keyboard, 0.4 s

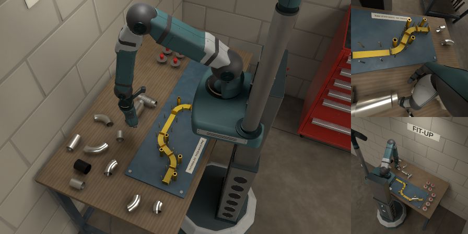R -202 1192 893, -15 80 58, 21 60 -77, 27, tips 15 18 124, 15 75 125, 6 44 74. Base. Camera 2162, 0 80 60, 100 0 0

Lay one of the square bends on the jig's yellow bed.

> a86 s71 q10
